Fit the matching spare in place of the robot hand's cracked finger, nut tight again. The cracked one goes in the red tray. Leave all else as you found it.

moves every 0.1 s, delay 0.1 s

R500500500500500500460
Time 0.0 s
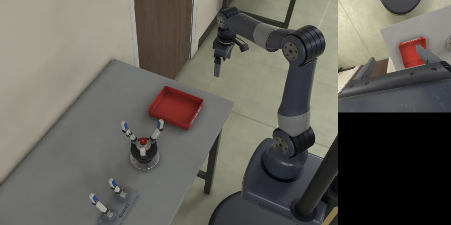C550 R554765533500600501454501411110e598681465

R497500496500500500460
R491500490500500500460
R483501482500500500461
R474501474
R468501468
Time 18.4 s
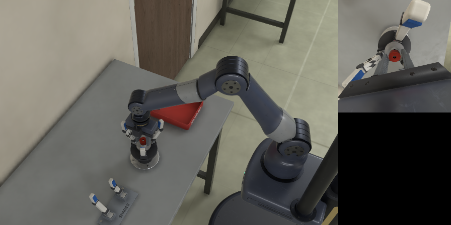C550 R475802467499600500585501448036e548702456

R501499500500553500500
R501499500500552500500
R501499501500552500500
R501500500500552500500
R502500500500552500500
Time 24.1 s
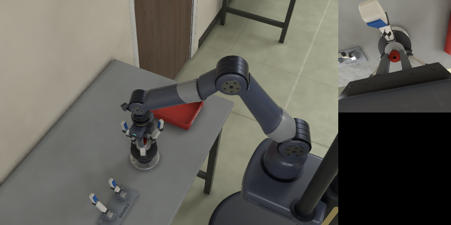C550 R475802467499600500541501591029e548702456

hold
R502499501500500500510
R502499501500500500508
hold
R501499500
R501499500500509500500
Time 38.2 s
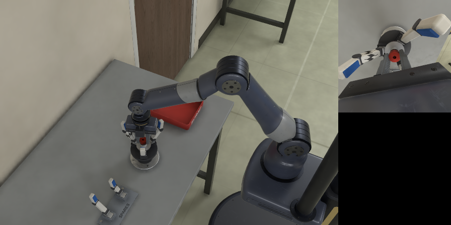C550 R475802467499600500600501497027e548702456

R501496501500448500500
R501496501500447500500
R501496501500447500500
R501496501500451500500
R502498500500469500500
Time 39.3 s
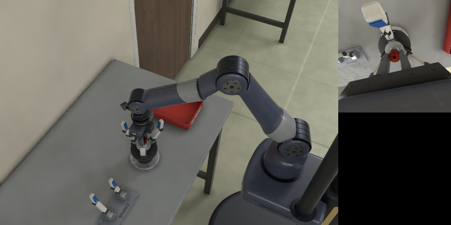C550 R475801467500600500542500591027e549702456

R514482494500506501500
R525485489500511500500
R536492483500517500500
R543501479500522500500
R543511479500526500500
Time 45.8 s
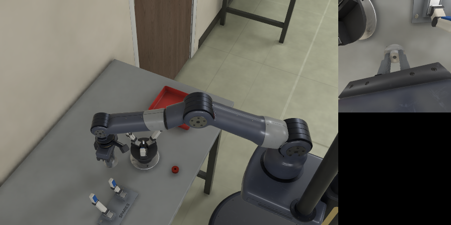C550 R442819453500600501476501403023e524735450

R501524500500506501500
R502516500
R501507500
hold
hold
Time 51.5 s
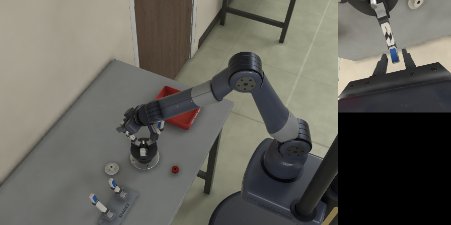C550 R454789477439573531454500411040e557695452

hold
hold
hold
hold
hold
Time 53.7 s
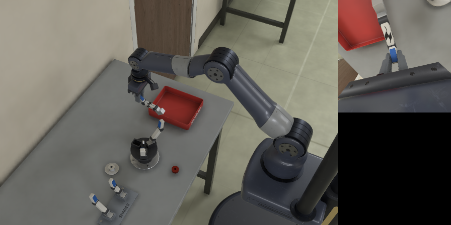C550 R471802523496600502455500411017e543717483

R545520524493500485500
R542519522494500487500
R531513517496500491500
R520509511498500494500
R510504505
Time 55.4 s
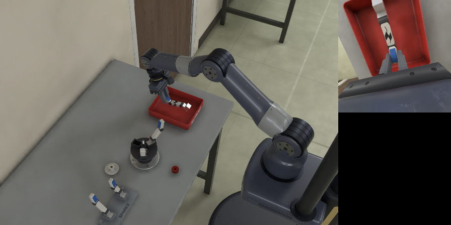C550 R497822537525596487454500411017e544731497

R501514500
R501506500
hold
hold
R501499499500500500511
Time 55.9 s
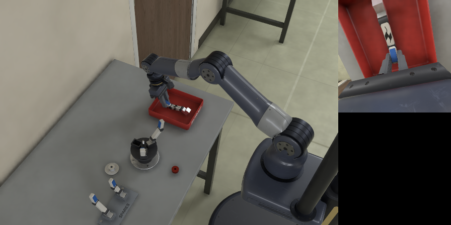C550 R497828537525596487454500411017e542734498

hold
hold
hold
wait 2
R501491500
R500482499500500500522
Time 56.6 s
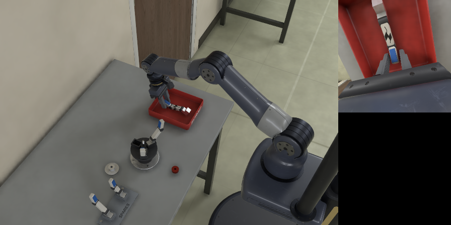C550 R497827537525596487454500411028e542734498

R497475492501500501500
R492473481501500502500
R486474469502500504500
R481477459502500505500
R478480454503500506500
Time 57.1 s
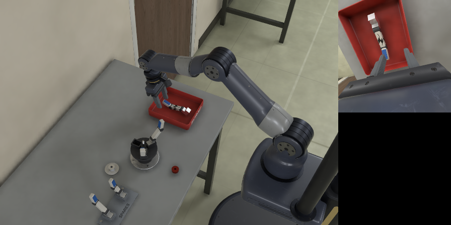C550 R492814527521597489454500411050e544724492

R478484454503500506500
R478486454503500507500
R478487453503500508500
R478488453504500508500
R477489453504500508500
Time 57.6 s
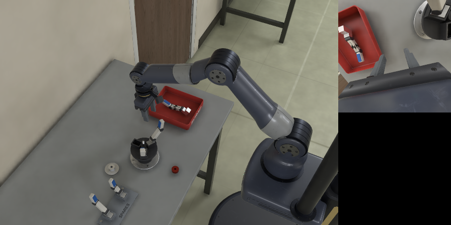C550 R477806499507600497454500411050e544711473

R477490453504500509500
R477489452504500509500
R478490454504500509500
R477490453504500509500
R477491453504500509500
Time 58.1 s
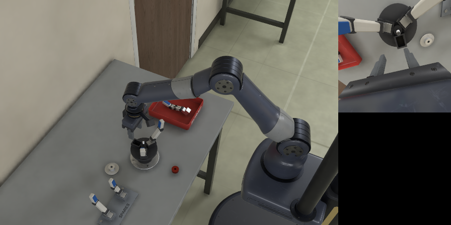C550 R465801475492600505454500411050e545706460

R477491453504499509500
R478491453504499509500
R478491453504500509500
R478492453504500509500
R477492453504500509500
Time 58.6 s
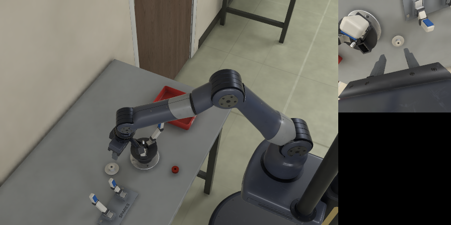C550 R450796446474596513454500411050e543707443

R478493454504500508500
R478494453504500507500
R478496453503500507500
R478498453502500506500
R480502457502500505500
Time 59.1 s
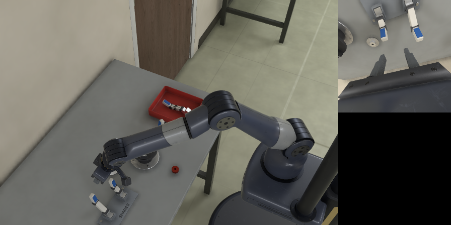C550 R437794419462590520454500411050e537716428

R483507464502499505500
R490515477
R497522490500500502500
R500523498500500501500
R501519500
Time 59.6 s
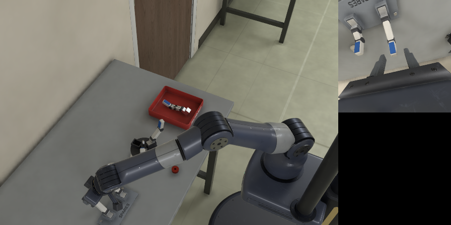C550 R431802408458588522454500411050e533726422

R501510501
R501503501
hold
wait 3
R502499501
hold
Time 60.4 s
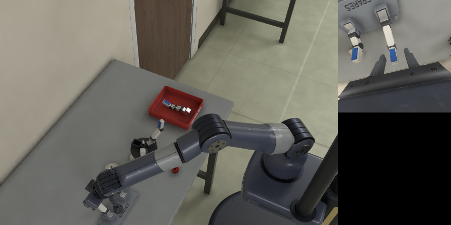C550 R431806408458588522454500411050e532728421

R502498501
hold
hold
hold
R501499501500500500460
R501499501500500500460
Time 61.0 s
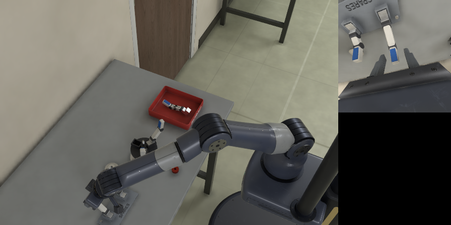C550 R431806409458588522454500411050e532727421

R501499500500500500460
R501499500500500500460
hold
hold
hold
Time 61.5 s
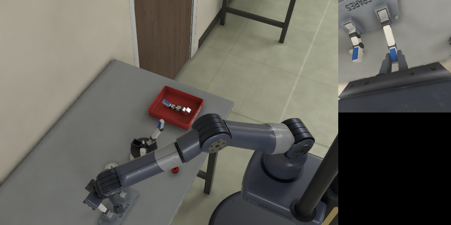C550 R431806409458588522454500411018e532728421

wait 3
R502491501
R501482501
R501473501
R501468502
R500460506
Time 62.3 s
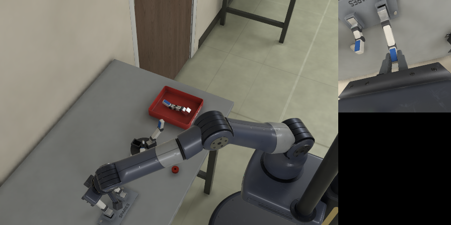C550 R431796409458588522454500411017e534724422

R498454513500500501500
R497457524
R495464534
R493477543
R493490548501500501500
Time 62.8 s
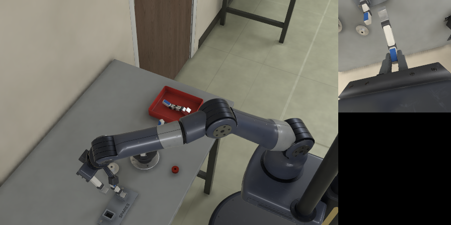C550 R429777421458588522454500411017e536718428

R496497551
R502499552
R510500551500500501500
R518501549
R526501545500500501500
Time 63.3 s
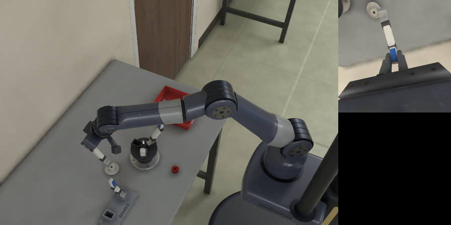C550 R430777449456587522455500411017e538712441

R531501541
R536501538
R538502535500500500500
R536505532
R531508526
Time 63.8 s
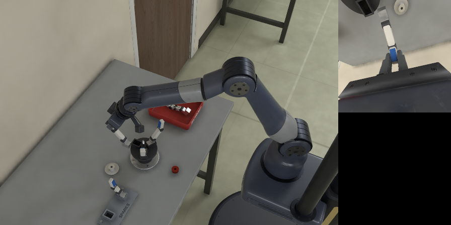C550 R448778470455586522455499411017e552698451

R520510517500500500500
R510511508
R503507502
hold
R501499500
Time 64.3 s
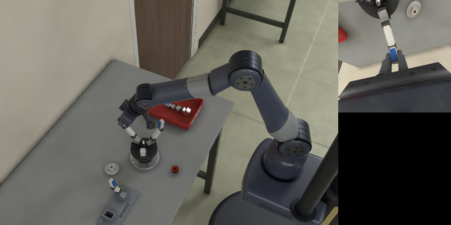C550 R455783477455586522455500411017e557695454

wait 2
R501501501
R501503501
R501505501
R501505500
R501504500
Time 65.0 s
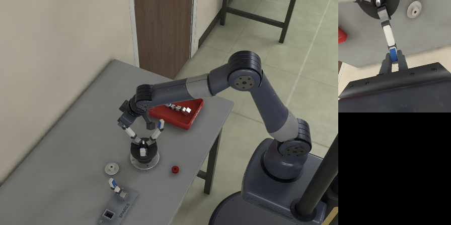C550 R455785477455586522455500411017e556696454

R502504500
R502505500
R501505500
R501504500
R501504500
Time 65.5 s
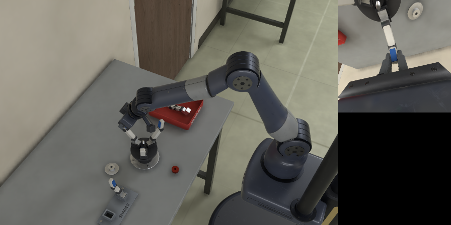C550 R455788477455586522455500411017e555697454

R502504501
R502504501
hold
R501502500
hold
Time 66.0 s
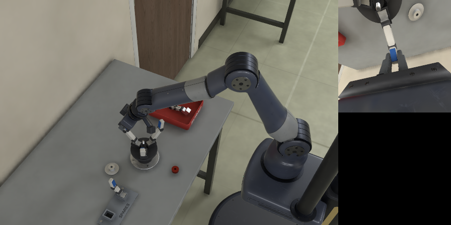C550 R455790477455586522455499411017e554697454

hold
R501499500
hold
hold
hold
R501499501500500500519
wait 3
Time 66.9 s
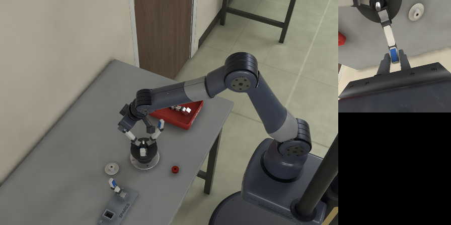C550 R455790477455587522455500411034e554697454

hold
hold
R502492500
R502484500500500500514
R501478500
R501475499
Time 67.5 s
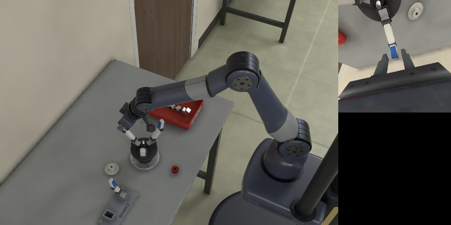C550 R455787477455587522455500411041e555696454

R498473495499499499500
R494474490498499496500
R487487479497498494500
R481503469496497492500
R479520466496497490500
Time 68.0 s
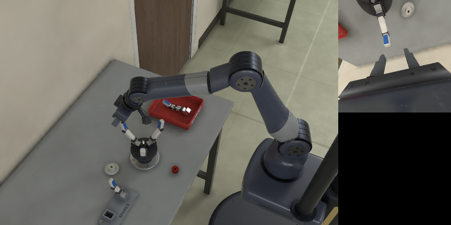C550 R452775472459589519457500410050e555696452

R482532470495497488500
R487542475494497487500
R492548482494496487500
R496551488495496487500
R499550492496496488500
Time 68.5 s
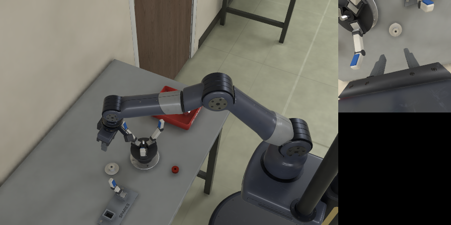C550 R442794456481598508462500407050e536715449

R502549495496497490500
R502545497497498492500
R502532499498499495500
R502521500498499497500
R502510501
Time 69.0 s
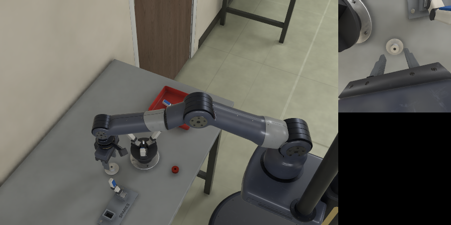C550 R442819453498600501467501406050e524736450

hold
hold
hold
R501506500500500500492
R501514500
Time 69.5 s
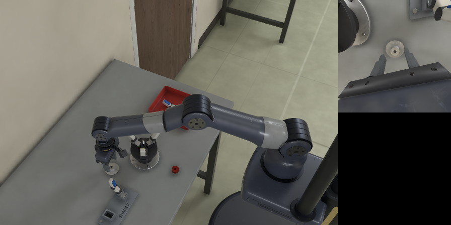C550 R442822453499600500468500405050e523738450

R501517499
R501514500
R502508500
hold
hold
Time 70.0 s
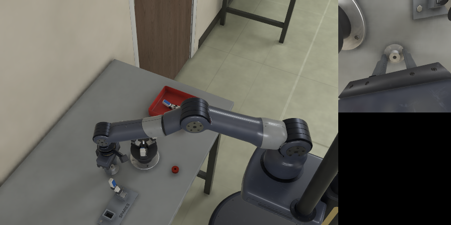C550 R442829453500600500468500405042e522742450

R501498500500500500460
R501499501500500500460
R501499501500500500460
hold
hold
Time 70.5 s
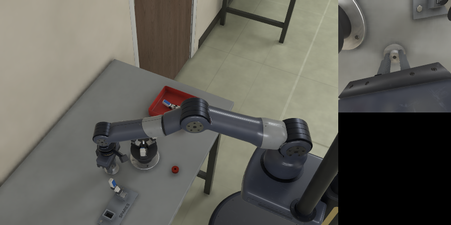C550 R442829453500600500468500405024e522742450

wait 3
R501491500500499501500
R501481500500497501500
R502469501500492500500
R504461502500487499500
R507455503500482500500
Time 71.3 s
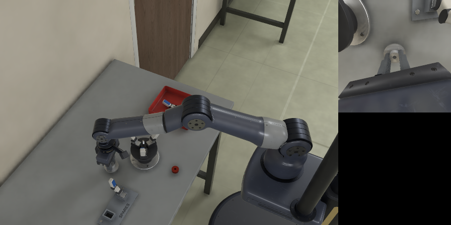C550 R442822453499600500474500404023e524738450

R511453504500477500500
R517454507500475500500
R522458510500474500500
R530464513500472500500
R538473516500472499500
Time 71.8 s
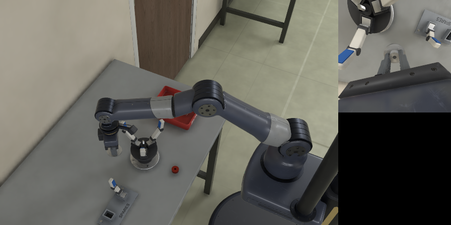C550 R449798456499600500516500401023e532720451

R543484518500475499500
R544492518500477500500
R538503516500481500500
R530512512500486499500
R517516507500492499500
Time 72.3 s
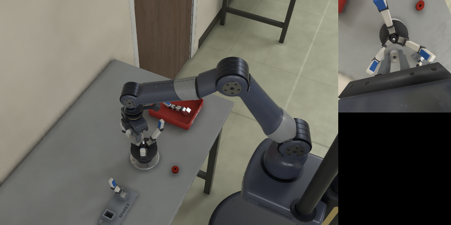C550 R472792465499600500561501421023e550700455

R507514503501496500500
R502508501
R501502500
hold
hold
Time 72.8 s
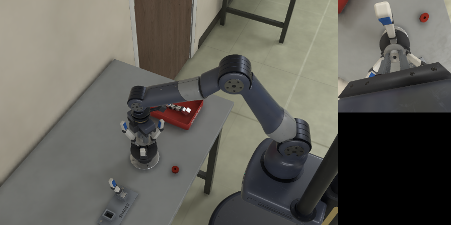C550 R475797467499600501565501424023e550701455

hold
R501501500
R501503500
R501505500
R501505501
R502504501
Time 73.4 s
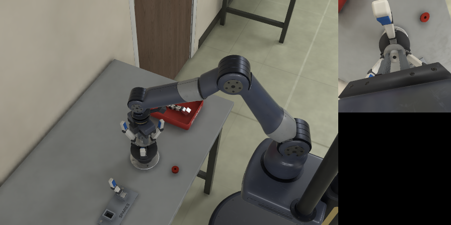C550 R475799467500600501565501424023e549701456

R502504500
R501504500
R501504500
R501504501
R501504501
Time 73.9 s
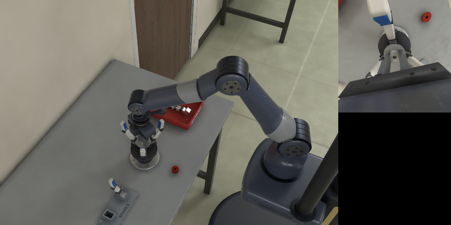C550 R475802467500600501565501424023e548702456

R501504500
R502504500
R502504500
R501504500
R501504500
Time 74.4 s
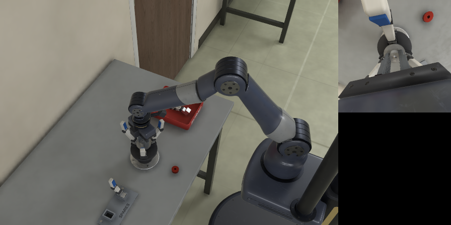C550 R475805467499600501565501424023e547703456

R501504500
R502504501
R502504501
hold
hold
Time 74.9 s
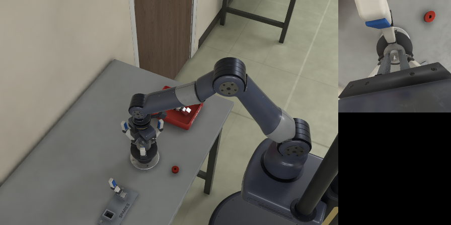C550 R475807467499600501565501424023e546704456

R501499500
hold
hold
hold
R501499501500500500513
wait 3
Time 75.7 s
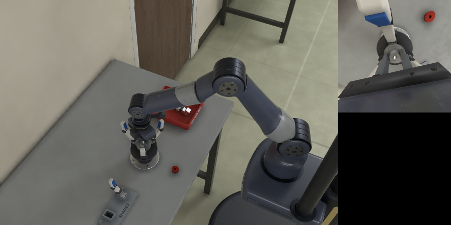C550 R475807467500600501565501424036e546704456

hold
hold
R502493500
R502486500499500500514
R501480500499499500500
R503477499500497500500
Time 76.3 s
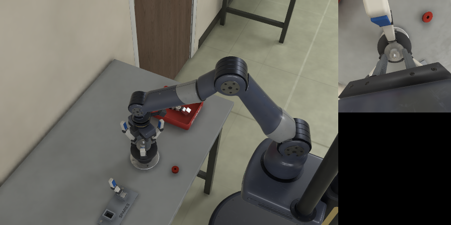C550 R475803467500600500565500424046e547703456

R510477496500492500500
R519481492500487500500
R529494487500480500500
R537508482500475500500
R540518481500470500500
